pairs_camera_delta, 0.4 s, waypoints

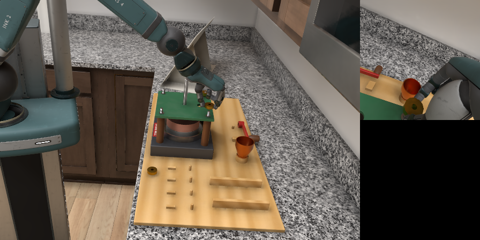R 89 -47 1013, 0 71 70, 97 18 -18, 12, tips 15 28 124, 15 65 126, 7 45 62. Base. Camera 1556, 8 -87 -49

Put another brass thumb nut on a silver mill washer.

position x=+0 y=+10 z=+7 rotation rx=-0.1 ry=+0.4 rz=+0.1 grip=-12 thumb thumb_x=+1 thumb_y=+13 thumb_z=-3 index index_x=+2 index_y=-12 index_z=-3 middle middle_x=+0 middle_y=+0 middle_z=+0 | base forward=+0 left=+0 turn_left=+0.0
